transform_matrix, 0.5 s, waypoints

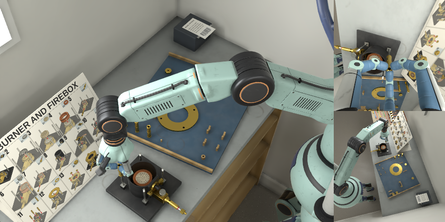R 469 467 141, 1 0 -100, 97 -25 1, 7, tips 0 -12 131, 10 5 132, -10 6 131. Base. Camera -48 901 1229, 39 -49 -78, -79 -61 0
matrix: 0.255 0.967 0.010 0.469 0.967 -0.255 -0.003 0.467 0.000 0.010 -1.000 0.141; gripper: 0.007; thumb: 0.000 -0.012 0.131; index: 0.010 0.005 0.132; middle: -0.010 0.006 0.131
base: 0.000 0.000 0.000

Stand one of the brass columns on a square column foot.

matrix: 0.255 0.967 0.010 0.469 0.967 -0.255 -0.002 0.467 0.001 0.010 -1.000 0.133; gripper: 0.000; thumb: 0.000 -0.007 0.129; index: 0.003 0.000 0.126; middle: -0.003 0.003 0.127
